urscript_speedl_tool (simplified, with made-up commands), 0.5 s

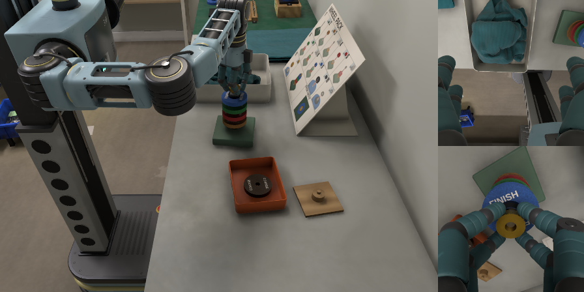R 28 537 861, 0 100 0, 57 0 82, 11, tips 19 -13 131, 19 14 131, -19 12 131, -19 -14 131. L 37 319 1109, 0 100 0, -1 0 -100, 112, tips 19 66 131, 19 -66 131, -19 -66 131, -19 66 131. Base. Camera 716, -2 66 75, 100 3 0

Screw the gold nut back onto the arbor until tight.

right: speedl(in_tool([0.000, -0.001, -0.001, 0.01, 0.00, 1.81]), a=5)
right: rq_move(255)
right: set_thumb([0.000, 0.010, -0.004])
right: set_index([0.000, -0.015, -0.007])
right: set_middle([0.000, -0.015, -0.007])
right: set_ring([0.000, 0.016, -0.007])
left: speedl(in_tool([0.000, 0.000, 0.000, 0.00, 0.00, 0.00]), a=5)
left: rq_move(0)
left: set_thumb([0.000, 0.000, 0.000])
left: set_index([0.000, 0.000, 0.000])
left: set_middle([0.000, 0.000, 0.000])
left: set_ring([0.000, 0.000, 0.000])
set_base([0.000, 0.000, 0.000])
